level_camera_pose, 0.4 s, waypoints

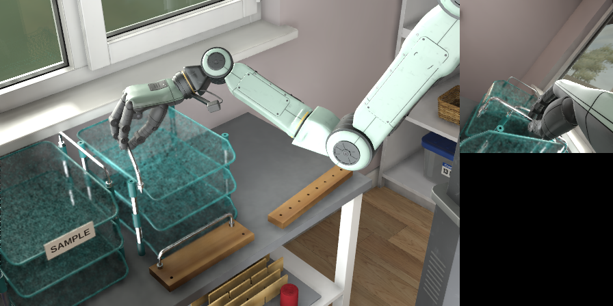R -247 737 1155, -47 87 -14, -83 -50 -26, 2, tips 19 44 149, 31 65 151, 8 67 150, -14 52 67. Base. Camera 1032, -1 56 83, 100 3 0
R438684539453587486417450474002t500500500i500500500m500500500r500500500 B500500500

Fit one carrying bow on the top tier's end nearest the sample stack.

R428683544458587474427450454000t502518494i498490496m499493497
